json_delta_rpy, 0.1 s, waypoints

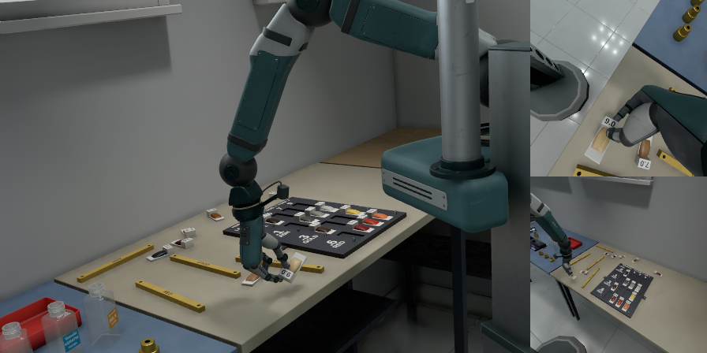R 351 320 50, 15 -64 -76, -32 69 -65, 6, tips 15 32 124, 15 61 125, 7 45 64. Base. Camera -780 707 582, 92 -30 -26, -34 -93 -11

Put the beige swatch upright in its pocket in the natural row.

{"arm": {"position": {"x": 5.2, "y": -2.6, "z": 0.2}, "rotation": {"roll": 5.9, "pitch": -4.5, "yaw": -19.3}, "grip": 0.00, "thumb": {"thumb_x": 0.4, "thumb_y": 5.8, "thumb_z": -1.5}, "index": {"index_x": 0.9, "index_y": -5.9, "index_z": -1.7}, "middle": {"middle_x": 0.0, "middle_y": 0.0, "middle_z": -0.1}}, "base": {"forward": -0.2, "left": 0.0, "turn_left": 0.0}}
